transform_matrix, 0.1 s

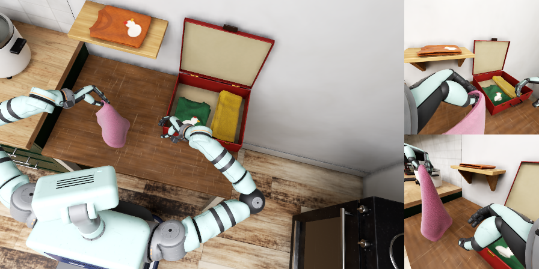R 470 -87 1070, -25 60 -76, 92 39 1, 37, tips 13 15 104, 17 64 105, 4 64 105. L 478 126 1157, 0 -75 -66, -100 0 0, 0, tips 12 -33 105, 18 -43 106, 4 -40 105. Base. Camera 75 -221 2036, 40 -2 -92, 23 -96 12
right matrix: -0.297 0.922 -0.247 0.470 0.699 0.387 0.602 -0.087 0.650 0.006 -0.760 1.070; gripper: 0.037; thumb: 0.013 0.015 0.104; index: 0.017 0.064 0.105; middle: 0.004 0.064 0.105
left matrix: -0.002 -1.000 0.000 0.478 -0.663 0.001 -0.749 0.126 0.749 -0.001 -0.663 1.157; gripper: 0.000; thumb: 0.012 -0.033 0.105; index: 0.018 -0.043 0.106; middle: 0.004 -0.040 0.105
base: 0.000 0.000 0.000

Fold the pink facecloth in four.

right matrix: -0.242 0.946 -0.218 0.471 0.660 0.325 0.677 -0.086 0.711 0.020 -0.703 1.060; gripper: 0.036
left matrix: -0.002 -1.000 0.000 0.478 -0.662 0.001 -0.749 0.126 0.749 -0.001 -0.662 1.158; thumb: 0.017 -0.066 0.087; index: 0.015 -0.020 0.094; middle: 0.004 -0.030 0.099
